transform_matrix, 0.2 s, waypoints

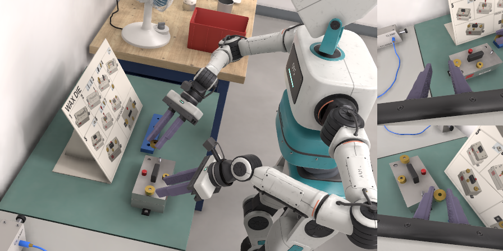R 530 59 105, 53 55 -65, 72 -69 0, 29. L 486 314 174, 72 -26 -65, -34 -94 -1, 40. Base. Camera 513 1241 1150, -5 -77 -63, -99 -3 13
right matrix: 0.448 0.721 0.529 0.530 0.466 -0.693 0.550 0.059 0.763 0.000 -0.646 0.105; gripper: 0.029
left matrix: 0.604 -0.343 0.719 0.486 -0.226 -0.939 -0.258 0.314 0.764 -0.006 -0.645 0.174; gripper: 0.040
base: 0.000 0.000 0.000

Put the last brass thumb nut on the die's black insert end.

right matrix: 0.415 0.767 0.489 0.515 0.496 -0.641 0.586 0.088 0.763 0.000 -0.646 0.110; gripper: 0.000
left matrix: 0.604 -0.343 0.719 0.486 -0.225 -0.939 -0.259 0.314 0.764 -0.006 -0.645 0.174
